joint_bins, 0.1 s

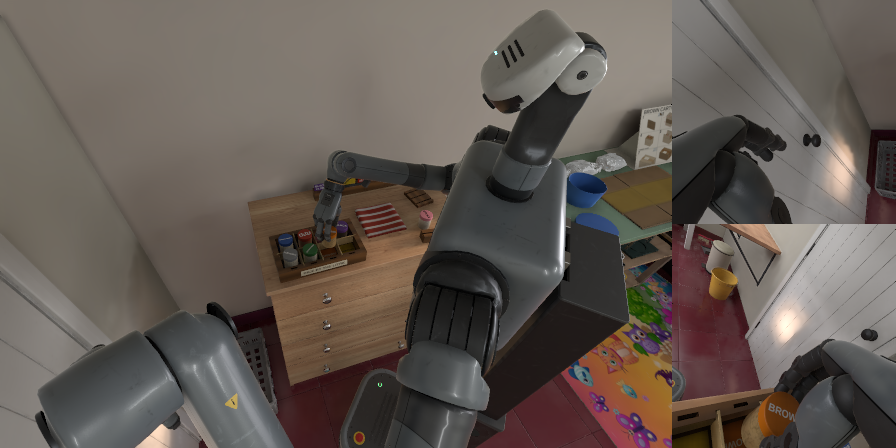R joints 7 41 -18 115 74 -84 -56, 442 -174 136, -1 1 -100, 0 100 1, 40, tips 17 17 124, 26 73 125, 6 74 125, -13 42 56. L joints -11 60 49 133 76 -101 17, 397 457 457, 0 0 -100, -100 0 0, 96, tips 17 13 122, 29 -106 123, 6 -107 125, -18 -107 121. Torso joints 927. Base. Camera 116 473 920, 30 -63 -72, -89 -45 2

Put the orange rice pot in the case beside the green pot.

127 127 126 124 126 131 125 68 128 128 128 128 128 128 128 128 128 128 128 128 128 128 128 128 128 128 128 255 128 128 128 128 128 128 128 128 128 128 128 128 128 128 128 128
